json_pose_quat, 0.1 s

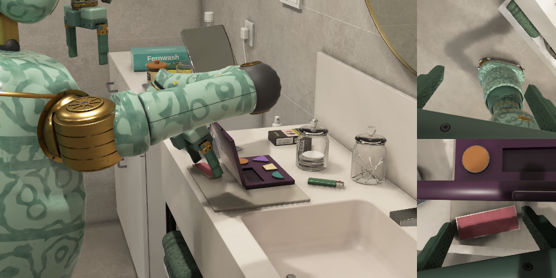R 520 -85 30, 42 -14 -90, -30 -95 0, 92. L 452 247 243, 0 0 -100, 0 -100 0, 110. Base. Camera -527 -1088 603, 68 65 -33, 69 -73 0
{"right": {"position": [0.520, -0.085, 0.030], "rotation": [0.036, 0.963, -0.148, 0.221], "gripper": 0.092}, "left": {"position": [0.452, 0.247, 0.243], "rotation": [0.000, -1.000, 0.000, 0.001], "gripper": 0.110}, "base": [0.000, 0.000, 0.000]}

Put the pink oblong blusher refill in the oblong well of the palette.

{"right": {"position": [0.521, -0.085, 0.030], "gripper": 0.078}, "left": {"position": [0.453, 0.247, 0.243]}}
